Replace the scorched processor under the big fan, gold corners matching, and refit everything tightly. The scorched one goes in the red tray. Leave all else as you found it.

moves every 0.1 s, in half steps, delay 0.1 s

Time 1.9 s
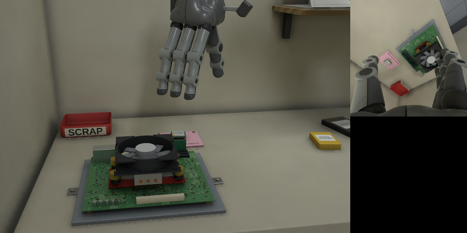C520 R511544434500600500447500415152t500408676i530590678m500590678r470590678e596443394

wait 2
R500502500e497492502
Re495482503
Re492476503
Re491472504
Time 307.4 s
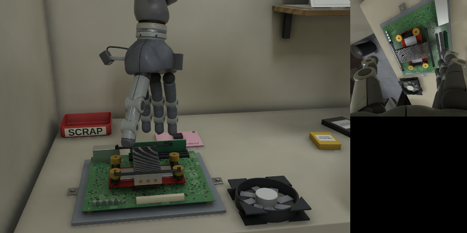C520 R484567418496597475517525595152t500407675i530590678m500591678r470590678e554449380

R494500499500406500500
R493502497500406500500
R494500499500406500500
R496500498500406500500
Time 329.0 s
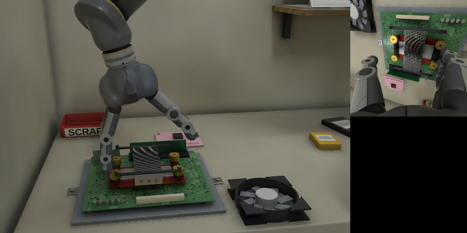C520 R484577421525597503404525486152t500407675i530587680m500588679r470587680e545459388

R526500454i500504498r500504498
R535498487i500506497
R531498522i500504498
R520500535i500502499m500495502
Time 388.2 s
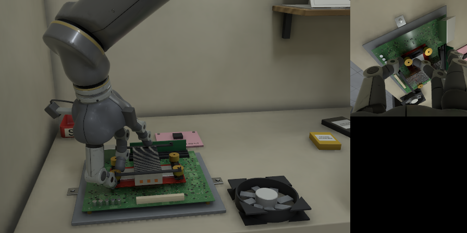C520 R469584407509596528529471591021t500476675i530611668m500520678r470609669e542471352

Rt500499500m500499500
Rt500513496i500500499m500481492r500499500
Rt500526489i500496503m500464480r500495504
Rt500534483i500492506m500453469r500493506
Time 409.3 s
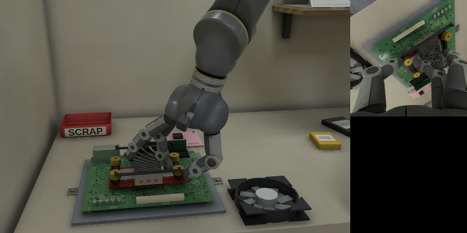C520 R500584412472595512413470538023t500474674i530595676m500521678r470598675e570436384

hold
Rt500497501m500499500
Rt500507498i500501499m500487495r500501500
Rt500521492i500494505m500468484r500493506
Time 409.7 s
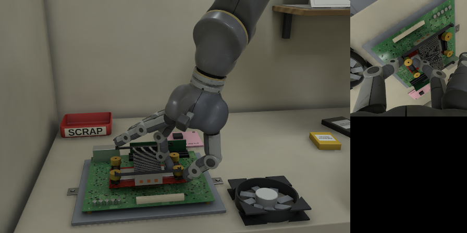C520 R500584412473595512413470538021t500475676i530624658m500519678r470624657e570436384

Rt500533484i500492506m500454471
Rt500532484i500492506m500454470r500490508
R500500500500506500500t500532484i500492506m500452469r500494505
R499500498500522500500i500492505r500496503
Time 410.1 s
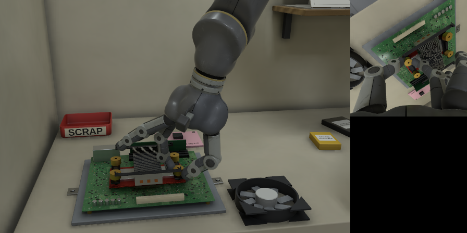C520 R500584412473596512413471539015t500478674i530616664m500516677r470612667e570436384

R499500498500538500500i500492505r500498502
R499500498501546502500i500492505e485514427
R499498498501540502500i500492505r500498501
R499498498501522502500i500492505r500497502
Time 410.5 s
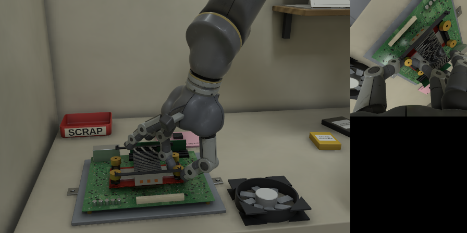C520 R500584411478596518426471561015t500479674i530606670m500517677r470609670e567438374

R500500500501508502500i500492504r500495503
Ri500492504
hold
R500500500501510502500
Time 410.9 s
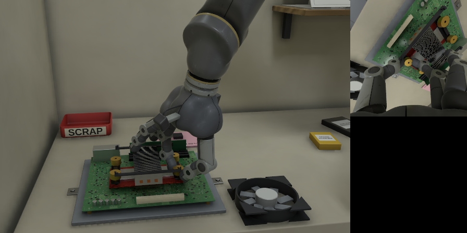C520 R500584411479596520430471565015t500479674i530597675m500517677r470604672e567439369

R499500498501534502500r500498501
R499498498501548502500
R499498498501532502500
Rr500498501
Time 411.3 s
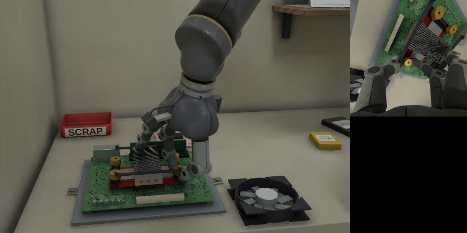C520 R500584411484596524447471579015t500479674i530595676m500517677r470602673e565442361

hold
hold
Rt500520491m500466482
R501498502500496500500t500505498m500491497r500501500
R501500502500474500500t500499500m500501500
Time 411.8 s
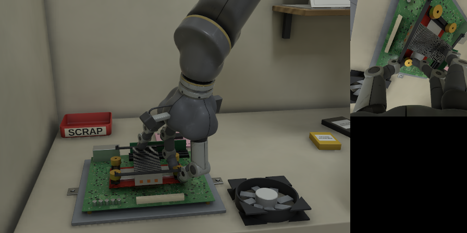C520 R500584411484596524448471580015t500479674i530595676m500517678r470601674e565442360

R501500502500452500500t500498500m500502500
R502500503500442500500t500497500m500503500e517476569
R502500503500440500500e515480570
R501500502498446501500e516484567
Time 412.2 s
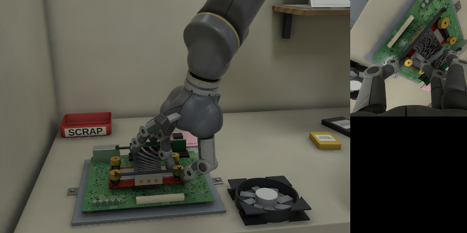C520 R500584411477596518425471560021t500476674i530595676m500520678r470602674e567438371

R501500502498468501500
Rt500501500i500505497m500503500r500504497
R499500498500498500500t500502500m500504500
Ri500505498
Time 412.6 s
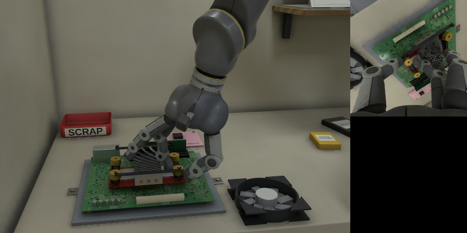C520 R501584412473596512412471538023t500475674i530596676m500521678r470603674e569436380

Rt500500502i500527483m500498501r500521485
Rt500501502m500497501
Rt500502501
Rt500498500m500495500
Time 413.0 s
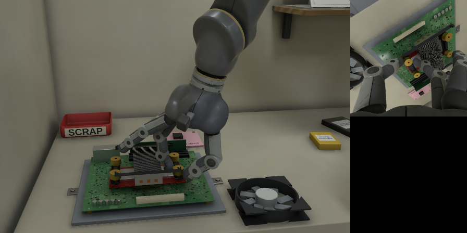C520 R500584411473596511412471538022t500475676i530617663m500520678r470619662e569436380

Rt500506498i500501499m500490497r500502498
Rt500519492i500495504m500471486r500498502
Rt500532485i500493506m500457473r500494505
Rt500527488i500492506m500461477r500491507
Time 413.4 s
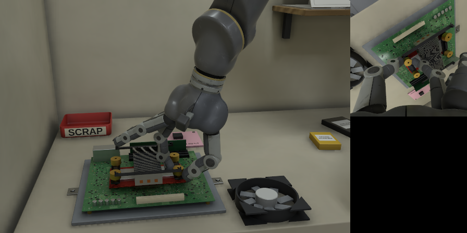C520 R500584412473596511412471538017t500477675i530623658m500517678r470622659e569436380

R500500500500504500500i500492506m500461477r500491507
R500500500501520502500t500528487i500492506m500456473r500493505
R500500500501538502500t500532484i500492505m500453468r500497502
R500500500500546500500i500492505
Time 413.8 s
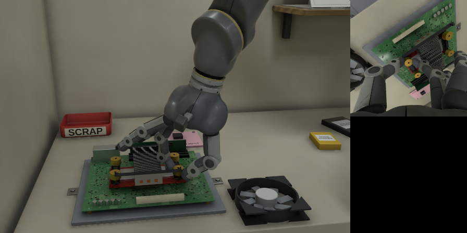C520 R500584411474596513415471543016t500478675i530613666m500517678r470610669e569437377

R499500498500542500500t500531484i500492505m500452468r500501499
R497498500501526502500i500492505
Ri500492505
Rt500530485i500492504
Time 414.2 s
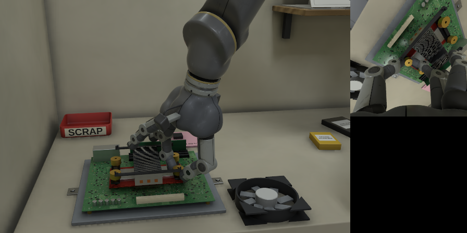C520 R500584411479596519430472566015t500479674i530604672m500517678r470604673e566440365

hold
R498498501501504502500
R500500500501528502500i500497501
R497498500501548502500
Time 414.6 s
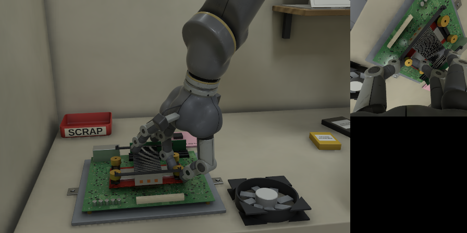C520 R500584411480596520431472567015t500479674i530596676m500517678r470603673e566440365

R497498500501534502500
hold
R501498502501504502500
hold
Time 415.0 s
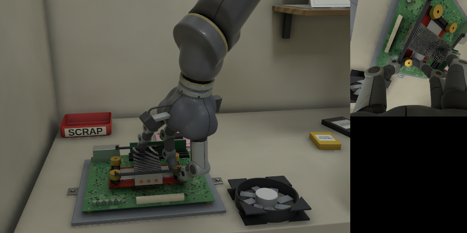C520 R500584411484596523447472580015t500479674i530594676m500517678r470603673e564444356

hold
hold
hold
Rt500516494m500473487r500502499
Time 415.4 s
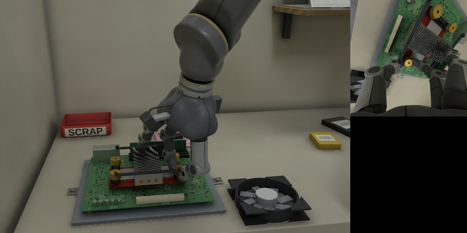C520 R500584411484596524448471580015t500479674i530594676m500517678r470603673e564444356

Rt500499500m500499500r500501500
Rt500498500m500501500
Rt500498500m500502500
Rt500498499m500503499r500499501
Rt500499500i500502499r500501499
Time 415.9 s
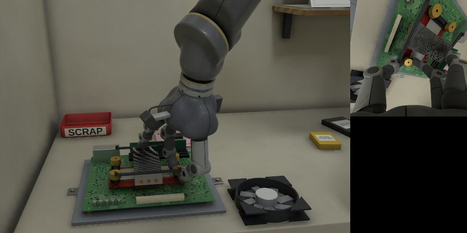C520 R500584411484596524449471581020t500476674i530594676m500519678r470603673e564444355

Rt500498500i500504498m500503500
Rr500502499
Rr500499501
R500500500i500504498m500502500r500502499
